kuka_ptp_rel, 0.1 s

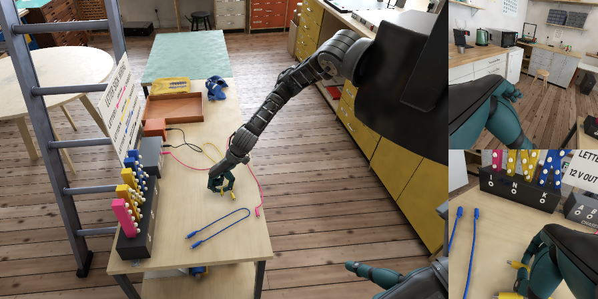R joints -31 46 1 120 16 -54 72, 394 -374 24, 10 29 -95, 80 -59 -9, 0, tips 18 34 106, 19 56 108, 6 43 68, -10 40 60. L joints 23 27 -11 130 39 -83 62, 521 133 364, 18 -66 -73, -98 -20 -6, 96, tips 15 12 123, 21 -106 124, 4 -106 125, -13 -107 122. Torso joints 402. Base. Camera 744 170 812, -42 -62 -66, -81 59 -3

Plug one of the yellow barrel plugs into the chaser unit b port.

R: PTP_REL {A1 0.38, A2 -2.15, A3 1.73, A4 0.82, A5 -2.41, A6 -3.90, A7 3.34}
R: GRIP(0.0)
R: SET_thumb({thumb_x 0.0, thumb_y 1.0, thumb_z -0.9})
R: SET_index({index_x 0.1, index_y -2.0, index_z -0.9})
L: PTP_REL {A1 -0.07, A2 0.04, A3 0.04, A4 -0.01, A5 0.02, A6 0.06, A7 -0.06}
